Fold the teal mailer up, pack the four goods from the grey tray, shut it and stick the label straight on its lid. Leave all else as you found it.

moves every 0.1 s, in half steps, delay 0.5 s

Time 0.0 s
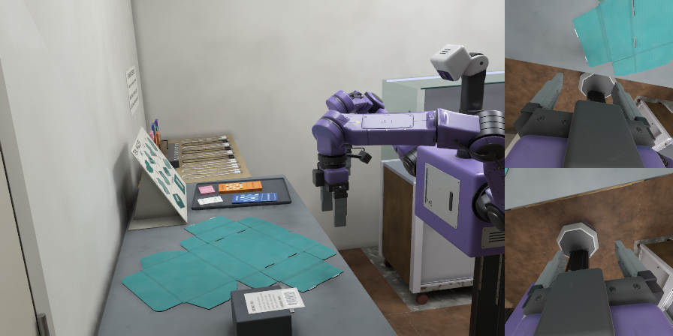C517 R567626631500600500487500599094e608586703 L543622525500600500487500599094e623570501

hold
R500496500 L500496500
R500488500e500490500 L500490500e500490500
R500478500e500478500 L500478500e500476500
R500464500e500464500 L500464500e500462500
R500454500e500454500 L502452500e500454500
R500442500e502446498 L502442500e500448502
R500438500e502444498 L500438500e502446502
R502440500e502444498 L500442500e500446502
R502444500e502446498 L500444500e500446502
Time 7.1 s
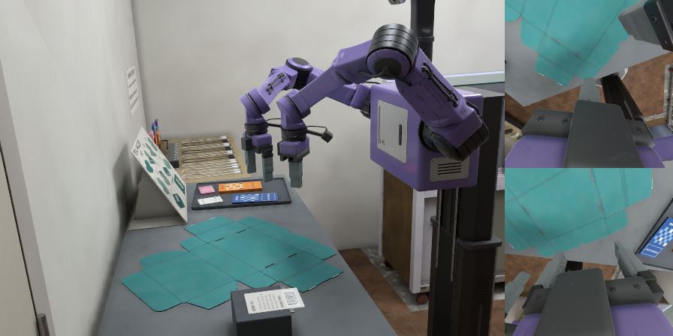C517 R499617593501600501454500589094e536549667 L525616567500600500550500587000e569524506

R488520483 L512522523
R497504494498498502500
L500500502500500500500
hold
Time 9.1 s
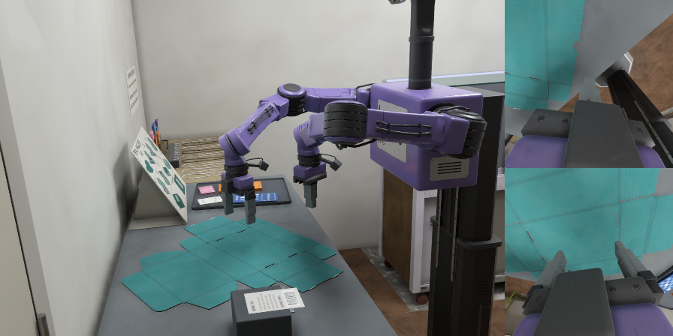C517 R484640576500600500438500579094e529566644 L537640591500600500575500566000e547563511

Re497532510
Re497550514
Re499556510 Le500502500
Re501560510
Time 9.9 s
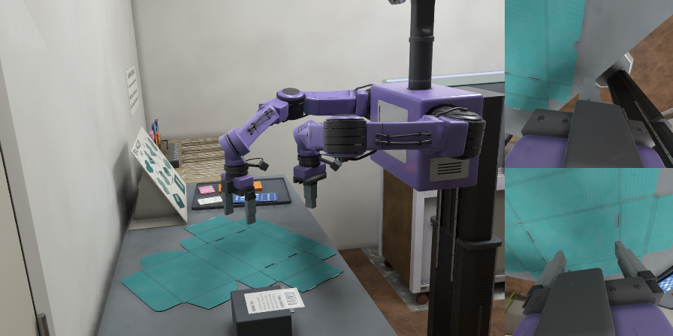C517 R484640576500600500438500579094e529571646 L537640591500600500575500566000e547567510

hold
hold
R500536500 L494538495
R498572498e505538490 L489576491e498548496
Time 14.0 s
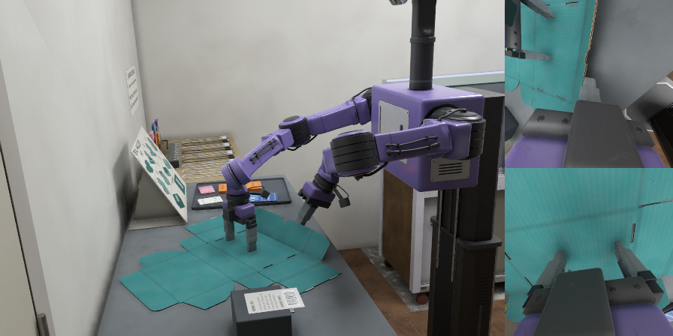C517 R483661575499600499438500579094e531593643 L525649580446584502572544554000e550575499

L457542467
L470544477
L480540484e502524498
L485536488498498500500
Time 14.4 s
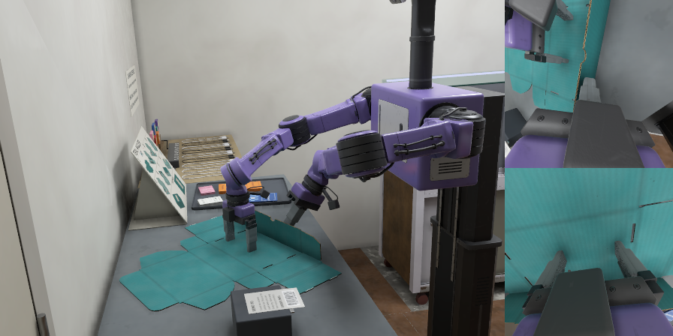C517 R483661575500600499439500579094e531592643 L516648573445584502571546553000e552574493

hold
L487532491
R496516502
hold
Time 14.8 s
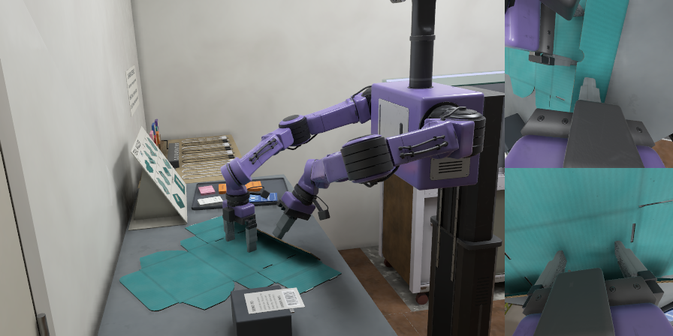C517 R483661575500600499439500579094e531592643 L509652568444583502571547553000e554576490

L491526493
L494514495
L502498500
L522474516
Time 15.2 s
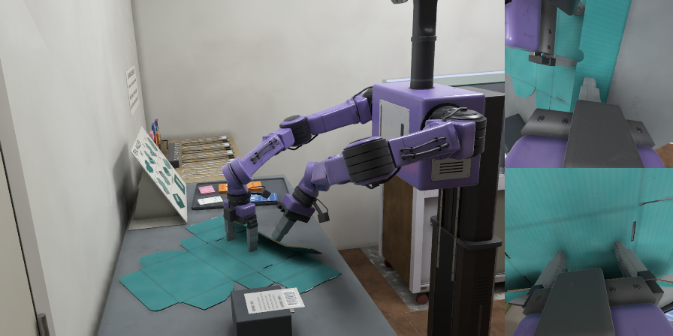C517 R484661576499600499439500579094e531592643 L508653567443582501570548553000e554577490

Re502504502 L545452531499498494500e490472517
Re502506500 L560432524490490477500e485450533
L565426511480482460500e483430547
L565446509475478453500e479430564
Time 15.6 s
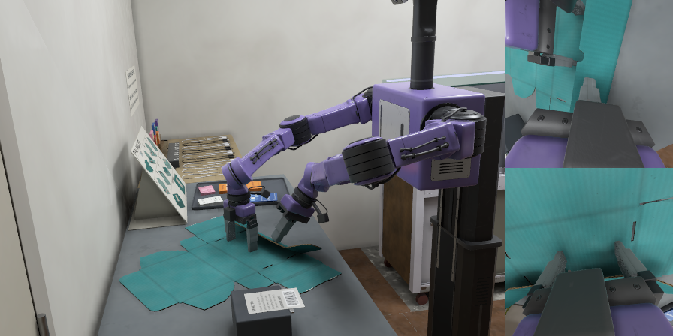C517 R484661576500600499439500579094e531592643 L508654567443582501570548553000e554577491

L563474515474480455500e478448574
L545494515481486470500e484470559
hold
hold
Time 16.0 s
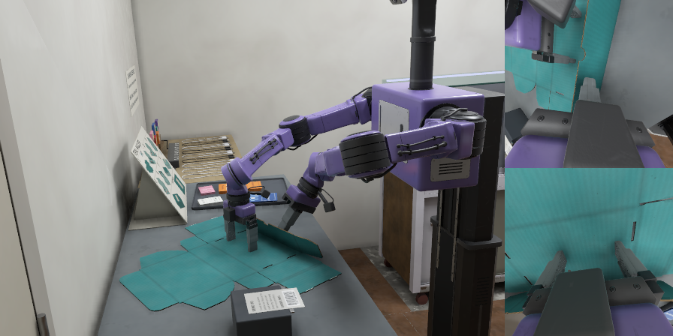C517 R484661576500600500439500579094e531592643 L515647571447585498571546554000e553573493

hold
L496502500500500498500
L496502500
hold
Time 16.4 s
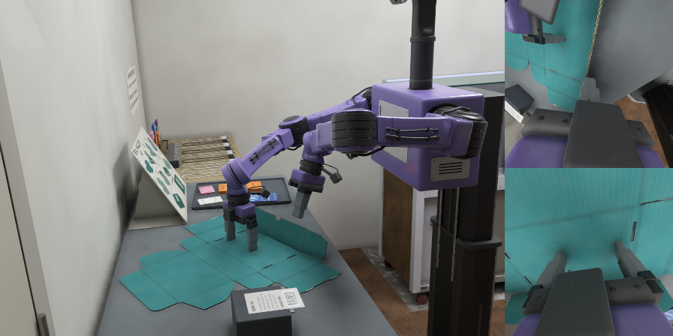C517 R484661576500600500439500579094e531593643 L525640573470593481574535557000e549563503

hold
hold
L494504499
L492506497
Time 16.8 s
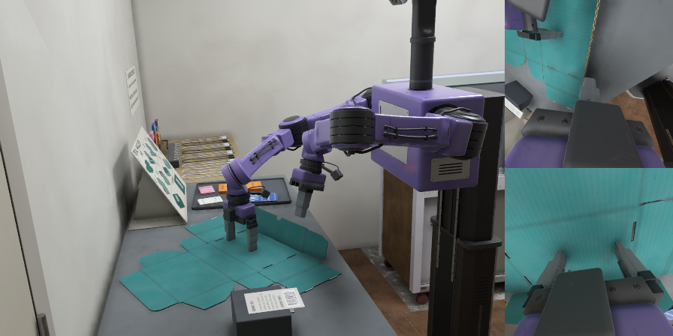C517 R484661576500600500439500579094e531593643 L526640573472594479575535557000e549563505

hold
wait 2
L483500488509502487540
L474504477519504476540
L470532475517502476540e514546445
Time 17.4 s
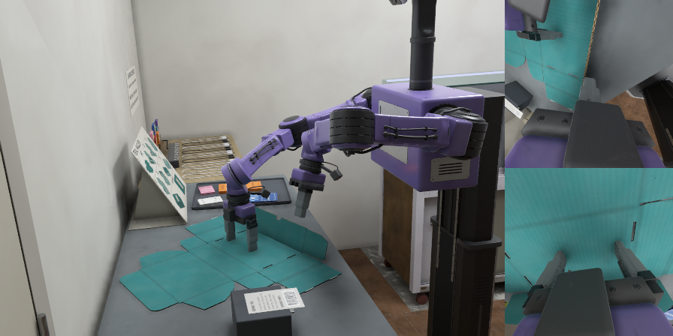C517 R484661576500600500439500579094e531593643 L526640573473594479575534557000e549563505

L474560479509502487520e505558472
L481574488
L485566492
L490544495
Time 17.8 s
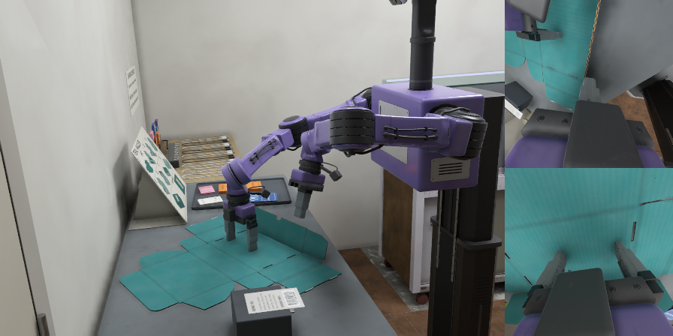C517 R484661576500600500439500579094e531593643 L526640573474595481576532557000e549563504

R496512502 L494522497502500500460
R498498498500504500500 L496508498502500500460
R498482496500508500500 L494502497500502500460
R502480500500518500500 L493500489500512500485
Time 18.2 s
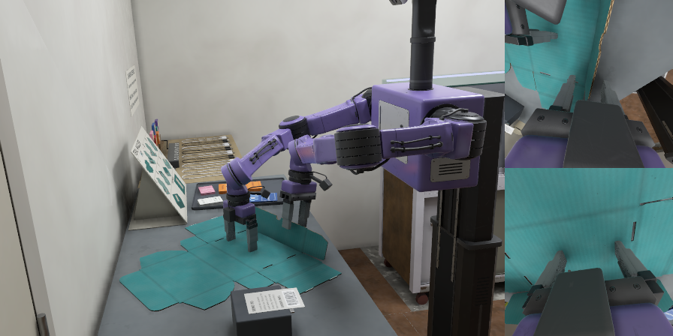C517 R484661576500600500439500579094e531593643 L522648569484598488579520558050e551572497

R507482507500526500500 L494500481500524500500
R513492513500530500500 L497500476500532500500e515510467
R513498513500532500500e500500522 L495500475500536500500e518514466
R510502515500534500500 L493500473500536500500e517512468
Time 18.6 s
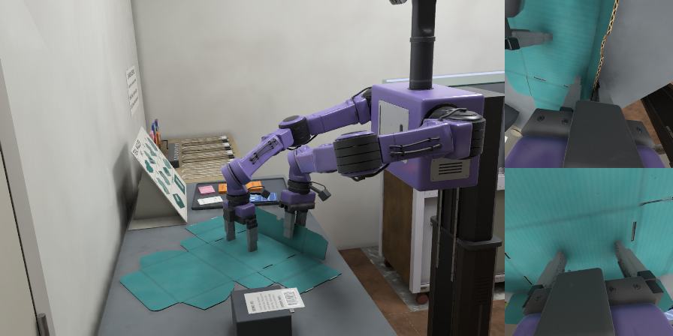C517 R484661576500600500439500579094e531592643 L521653568484598488579520558015e551575497

R510504515500534500500 L493502473500536500500e520512466
R512502515500532500500 L493502473500536500500e519508468
R512500515500532500500 L493500473500536500500e522510466
R512500515500532500500 L494500477500532500500e519510472
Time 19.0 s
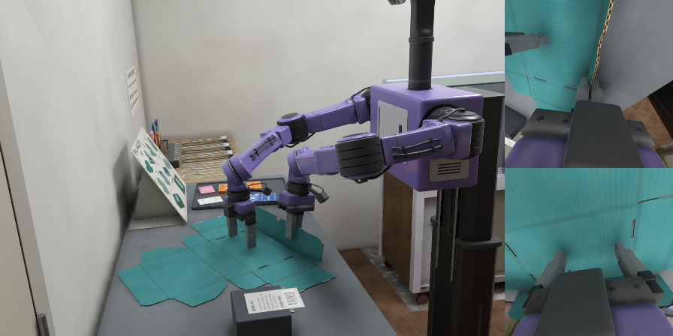C517 R485658576500600500450500586094e530590645 L520653566482598490585520549007e552575494

R511504513500532500500 L494500481498524500500
R507518509500522500500 L497502488498514500500
R503530506 L499502494498506500523
R502526504
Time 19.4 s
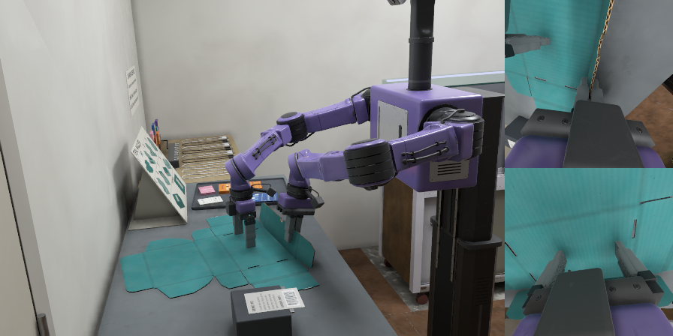C517 R486658579500600500468500595094e530590650 L518653561481598495594520529007e556577488

R502516500
hold
L498494500
L506458501
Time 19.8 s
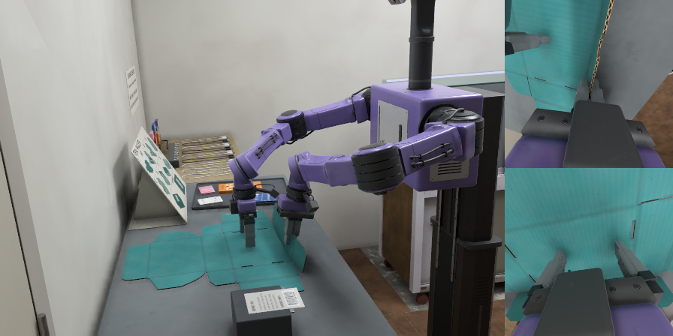C517 R488659581500600500486500599094e530589653 L517653558480598498597520513007e558578483

Re502508500 L518424498502500500500e512460481
L538420480511490509500e542466448
L557446458522480518470e577490414
L563488438534466524500
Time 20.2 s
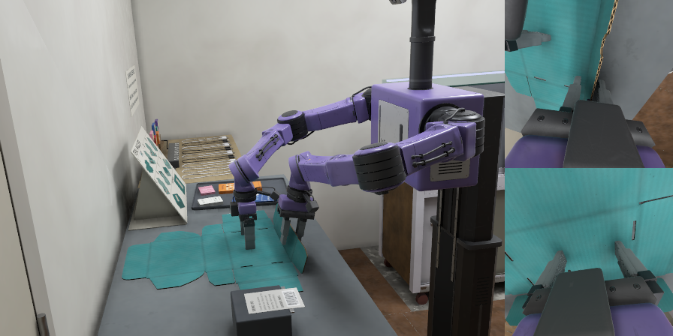C517 R488661581499600500487500599094e530590652 L518653557480598497597520512030e558578483

L557520432542460522500
L538546442543458514500
L519554456537464508500
L505542474524478502500
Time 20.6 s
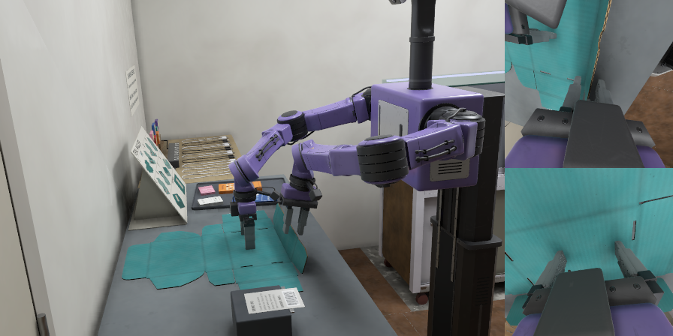C517 R488661581499600500487500599094e530590652 L521643557478598499597522514030e561573480

hold
L498508498
L498502500500498500500
hold
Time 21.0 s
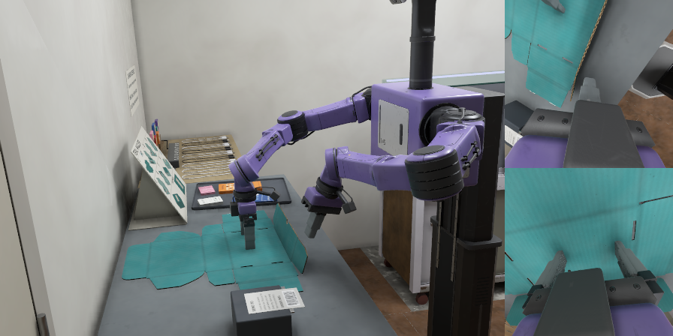C517 R488661581499600500487500599094e530590652 L531644546464592514587528540000e582578462

hold
hold
hold
hold
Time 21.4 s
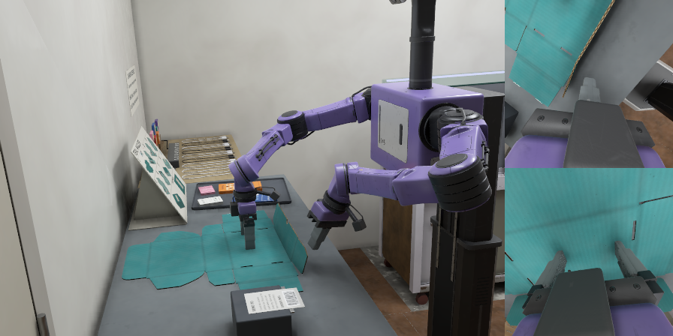C517 R488661581499600500487500599094e530590652 L531649543461590520582524551000e589580459

hold
L498500502
hold
hold
L498500500
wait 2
L489538467505480488500
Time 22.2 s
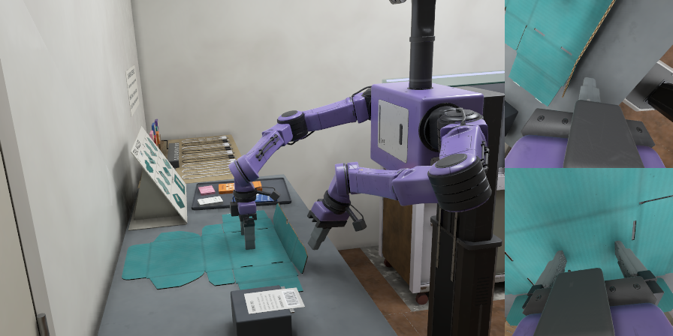C517 R488661581499600500487500599094e530590652 L532649543461590519582525552000e589580459

L478570437508460477500
L455564429513450471500e504516500
L435528447513452473500
L418496473512456477500
L414482493510456477500
L420482512510456477500
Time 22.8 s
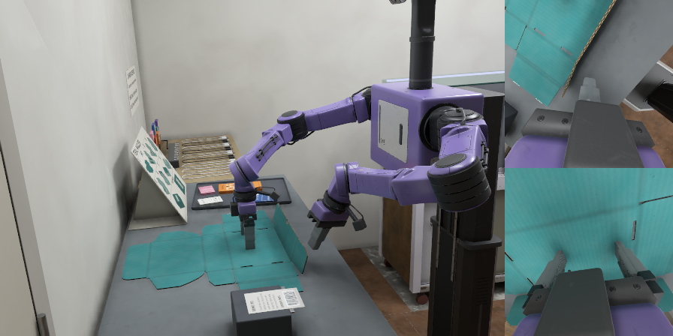C517 R488661581499600500487500599094e530590652 L531650542462590519581523554000e589581459

L429484527510456477500
L441488546510456479500
L451492563510458479500e430502555
L468498573512458479500
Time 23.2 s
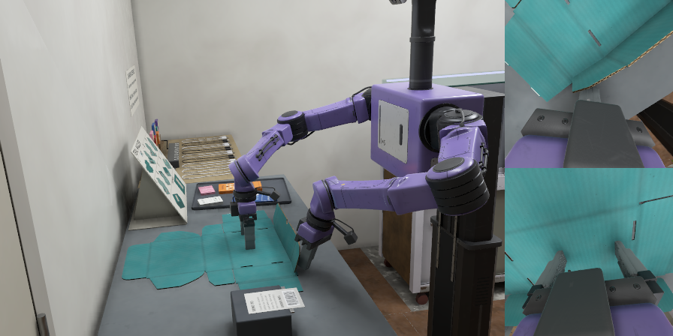C517 R488661581499600500487500599094e530590653 L522658532472595516564506576000e587582460

L484502577512456477500
L503508573512456477500
L517512568510456479500
L534516560512456479500e482508522
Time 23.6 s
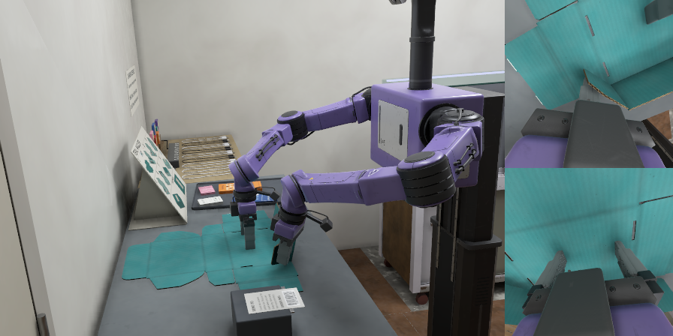C517 R488661581499600500487500599094e530590652 L509655535481597516542493591000e574580467

L545520551512460479500e491514513
L537516534510472485500
hold
L509506507
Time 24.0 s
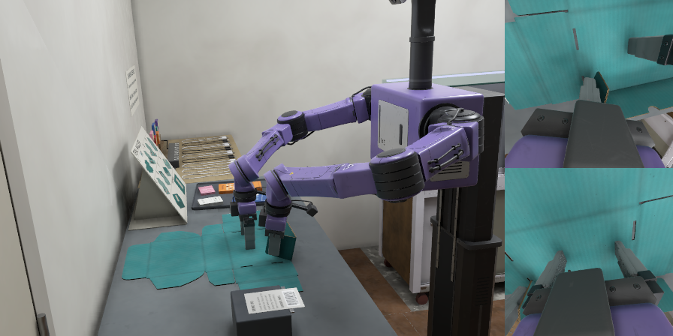C517 R488661581499600500487500599094e530590652 L506655548490598519515483597000e564580476

L504506500500500498500
hold
L494502495500502500500
L458488478507502507500
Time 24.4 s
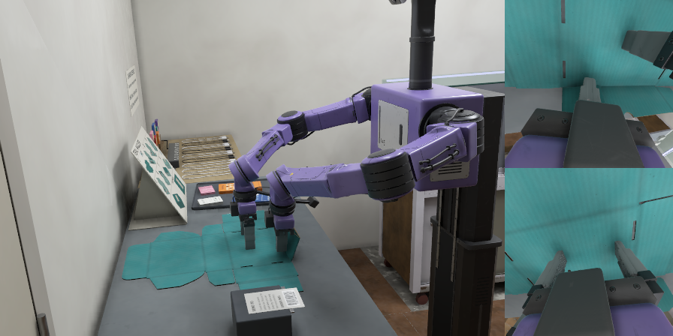C517 R488661581499600500487500599094e530590652 L512657557496597524489476596000e562581479

L416470453512502515500
L391462426509500515500e516498482
L391466406499500512500e507498493
L399476391485500505500e493494507
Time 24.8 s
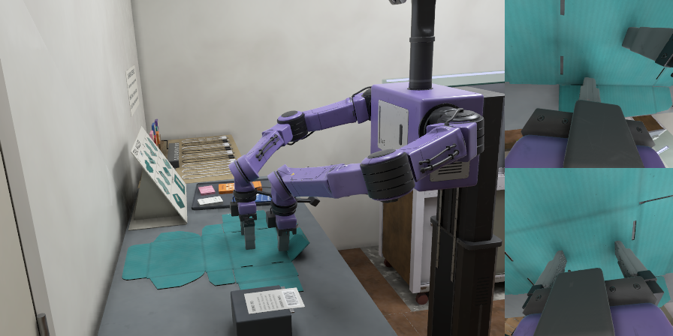C517 R488661581499600500487500599094e530590652 L513657558496597524486475596000e562581479

L406486384476500498500e477486524
L408498380469504491500e463490544
L410514382465508486500e453500566
L416538395465508486500e445516585
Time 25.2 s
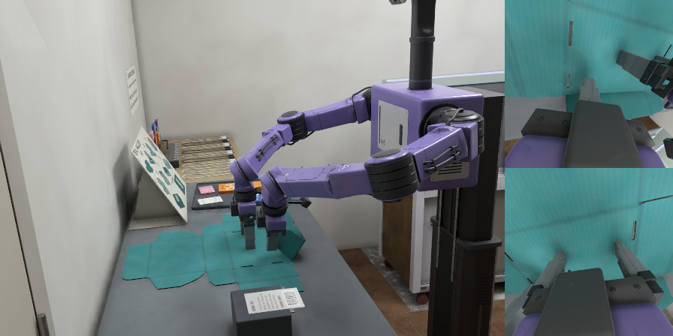C517 R488661581499600500487500599094e530590652 L502653552491595529489470595000e564581477

L431560412471508487500
L455562445481506492500
L476552475
L489532505494500499500
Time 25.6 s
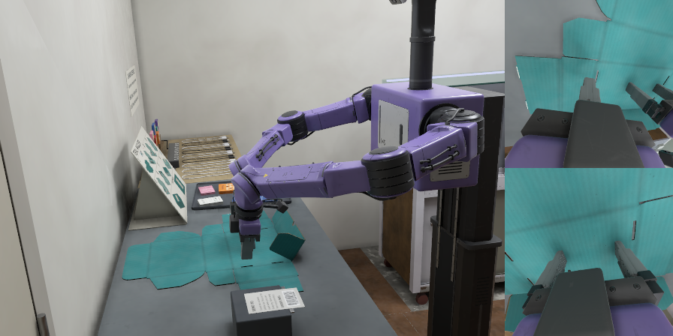C517 R488661581499600500487500599094e530590652 L485650532491598518489481598000e561580480

L494516521496500502500
L496504524498500504500
L496504520499500508500
L495502508500500524500
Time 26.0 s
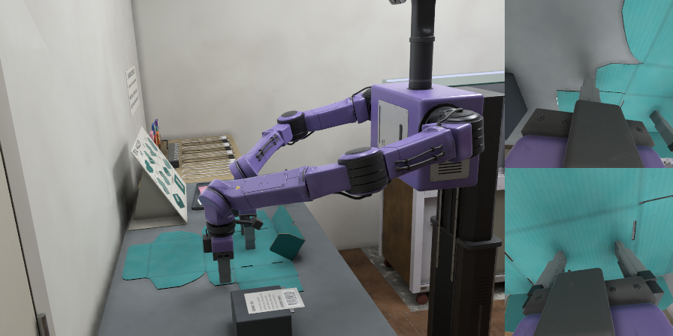C517 R488661581500600500487500599094e530590652 L473658516500600503493497600000e552584495

L495500508498500538500e538486424
R500516500500500498500 L495498508499500548500e545486414
L497496508501496548500e546492422
L499494510514486536500e540494440
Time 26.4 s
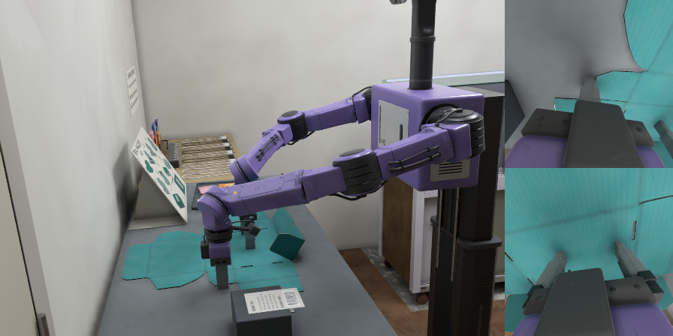C517 R488661581499600500487500599094e530590652 L472661518500600500493500600000e551585499

L501490514528478519500
L500478518540482506500
L498468522544490503500
L497460530540498502500
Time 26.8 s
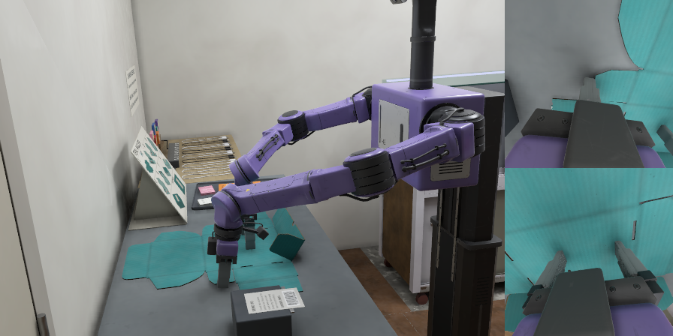C517 R489661581499600500487500599094e530590652 L472661518481598497493502600000e556583488

L496458534532504501500
L497470530520506500500
L498486520
hold
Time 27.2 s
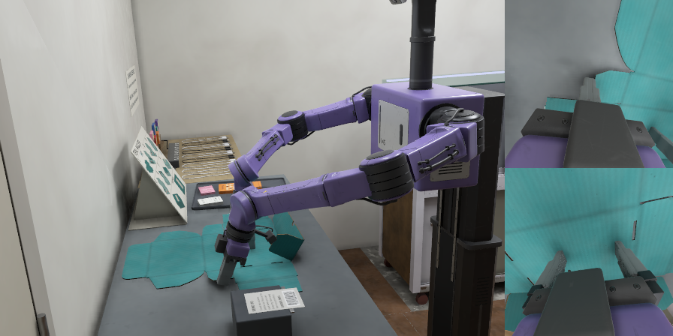C517 R489661581500600500488500599094e530590652 L472659519464593505483488598000e562582479

hold
hold
L491494525502504496500
L485488547505508492500e477506528
